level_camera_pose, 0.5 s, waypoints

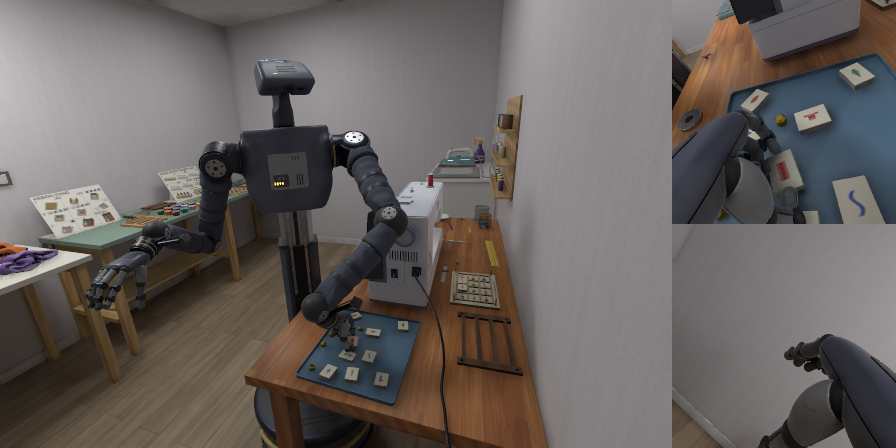R -529 377 674, -5 85 -53, -7 -53 -85, 96, tips 15 -12 123, 21 106 124, 4 106 125, -13 107 122, -28 104 102. L 7 628 809, 30 95 -6, -17 -1 -99, 24, tips 17 -20 107, 16 -73 108, 6 -44 69, -10 -40 61, -21 -39 55. Base. Camera 644, -2 30 95, 100 7 0
R368594418495585447493447415096t500500500i500500500m500500500r500500500l500500500 L502657452530595494483499401024t500500500i500500500m500500500r500500500l500500500 B500500500

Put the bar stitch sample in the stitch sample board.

L521636452530595493479500402009t501494498i501505498m500500495r499499497l500499497
